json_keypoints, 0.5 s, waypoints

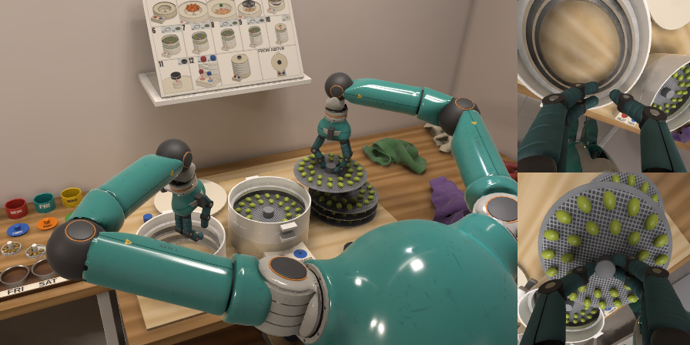R 562 -157 172, 1 0 -100, -71 -70 -1, 22, tips 0 -19 145, 12 19 147, -12 20 147. L 446 261 156, 16 -23 -96, 53 -80 28, 15, tips 0 17 146, 12 -16 147, -12 -15 146. Base. Camera -452 499 874, 78 -34 -52, -39 -92 1
{"right": {"points": [561.2, -156.5, 292.1, 577.1, -141.9, 172.2, 547.5, -171.3, 171.9], "thumb": [0.0, -19.4, 145.3], "index": [11.5, 19.0, 146.5], "middle": [-11.5, 19.7, 146.9]}, "left": {"points": [426.3, 288.9, 271.1, 455.0, 247.2, 160.9, 436.4, 275.3, 151.0], "thumb": [0.0, 17.0, 145.6], "index": [11.5, -15.6, 146.8], "middle": [-11.5, -14.8, 146.2]}, "base": [0.0, 0.0, 0.000]}

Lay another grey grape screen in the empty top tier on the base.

{"right": {"points": [542.2, -43.5, 309.1, 552.8, -34.1, 189.2, 533.5, -53.2, 189.0], "thumb": [0.0, -11.1, 142.6], "index": [11.5, 13.4, 144.9], "middle": [-11.5, 12.9, 144.8]}, "left": {"points": [410.5, 407.0, 264.8, 438.7, 365.0, 154.6, 420.3, 393.3, 144.7], "thumb": [0.0, 17.6, 145.1], "index": [11.5, -15.5, 146.9], "middle": [-11.5, -14.9, 146.1]}, "base": [0.1, -0.2, 0.000]}
